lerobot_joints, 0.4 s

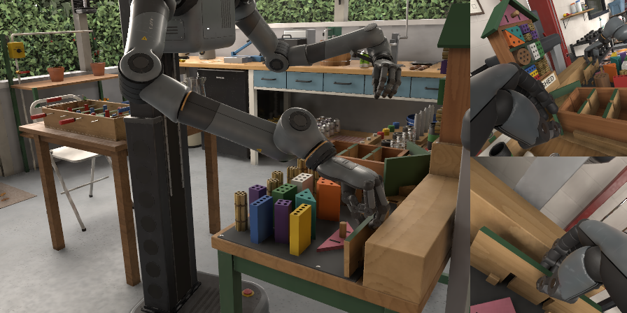R joints 10 49 -31 79 2 -30 63, 622 -423 69, 24 -5 -97, 94 -23 25, 6, tips 17 35 124, 24 58 125, 6 58 125, -13 40 65. L joints 18 33 0 89 93 -78 -44, 570 204 211, -7 -53 -85, -52 74 -42, 10, tips 17 -34 123, 25 -60 124, 6 -60 125, -14 -60 121. Torso joints 785. Base. Camera 702 -1224 441, -38 88 -29, 92 39 -3
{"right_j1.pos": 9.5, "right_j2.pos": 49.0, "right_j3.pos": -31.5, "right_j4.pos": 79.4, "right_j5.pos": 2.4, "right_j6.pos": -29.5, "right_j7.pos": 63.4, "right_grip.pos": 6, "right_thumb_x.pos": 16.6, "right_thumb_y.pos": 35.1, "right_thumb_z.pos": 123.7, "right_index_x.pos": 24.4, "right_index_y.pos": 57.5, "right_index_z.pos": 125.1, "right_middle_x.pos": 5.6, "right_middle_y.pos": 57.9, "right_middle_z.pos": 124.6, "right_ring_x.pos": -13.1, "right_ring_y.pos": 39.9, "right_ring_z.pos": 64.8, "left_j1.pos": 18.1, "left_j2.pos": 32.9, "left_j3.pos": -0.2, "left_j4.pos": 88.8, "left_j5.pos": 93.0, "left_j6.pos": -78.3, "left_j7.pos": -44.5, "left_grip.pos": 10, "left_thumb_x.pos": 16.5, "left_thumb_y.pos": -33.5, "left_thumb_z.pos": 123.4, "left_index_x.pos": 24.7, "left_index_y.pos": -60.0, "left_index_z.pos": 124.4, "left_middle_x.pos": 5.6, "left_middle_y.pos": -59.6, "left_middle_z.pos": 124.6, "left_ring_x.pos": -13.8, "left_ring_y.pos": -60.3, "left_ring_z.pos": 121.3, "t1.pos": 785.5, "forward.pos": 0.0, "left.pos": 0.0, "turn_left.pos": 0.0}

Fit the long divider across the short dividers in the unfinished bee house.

{"right_j1.pos": 9.5, "right_j2.pos": 49.7, "right_j3.pos": -31.4, "right_j4.pos": 80.5, "right_j5.pos": 3.1, "right_j6.pos": -30.1, "right_j7.pos": 63.3, "right_grip.pos": 0, "right_thumb_x.pos": 17.6, "right_thumb_y.pos": 46.1, "right_thumb_z.pos": 120.1, "right_index_x.pos": 23.4, "right_index_y.pos": 50.4, "right_index_z.pos": 122.9, "right_middle_x.pos": 5.6, "right_middle_y.pos": 53.1, "right_middle_z.pos": 122.0, "right_ring_x.pos": -13.1, "right_ring_y.pos": 39.9, "right_ring_z.pos": 60.8, "left_j1.pos": 18.1, "left_j2.pos": 32.9, "left_j3.pos": -0.3, "left_j4.pos": 88.7, "left_j5.pos": 93.0, "left_j6.pos": -78.3, "left_j7.pos": -44.5, "left_grip.pos": 10, "left_thumb_x.pos": 16.4, "left_thumb_y.pos": -33.6, "left_thumb_z.pos": 123.8, "left_index_x.pos": 24.5, "left_index_y.pos": -59.6, "left_index_z.pos": 125.3, "left_middle_x.pos": 5.6, "left_middle_y.pos": -60.4, "left_middle_z.pos": 125.0, "left_ring_x.pos": -14.2, "left_ring_y.pos": -60.2, "left_ring_z.pos": 121.3, "t1.pos": 785.6, "forward.pos": 0.0, "left.pos": 0.0, "turn_left.pos": 0.0}
